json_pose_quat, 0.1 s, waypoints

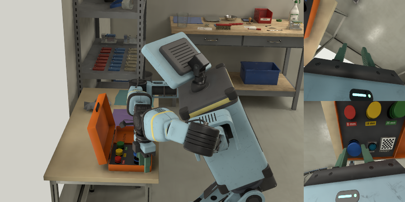R 378 55 80, 8 1 -100, 18 -98 0, 41. L 341 294 166, -1 0 -100, -43 90 1, 45. Base. Camera 295 1613 1052, 2 -91 -41, -100 -3 3
{"right": {"position": [0.378, 0.055, 0.080], "rotation": [0.002, -0.995, -0.091, -0.043], "gripper": 0.041}, "left": {"position": [0.341, 0.294, 0.166], "rotation": [0.003, 0.220, -0.976, -0.003], "gripper": 0.045}, "base": [0.000, 0.000, 0.000]}

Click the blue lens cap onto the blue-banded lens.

{"right": {"gripper": 0.033}, "left": {"position": [0.341, 0.295, 0.167], "rotation": [0.002, 0.219, -0.976, -0.004]}, "base": [0.000, 0.001, -0.001]}
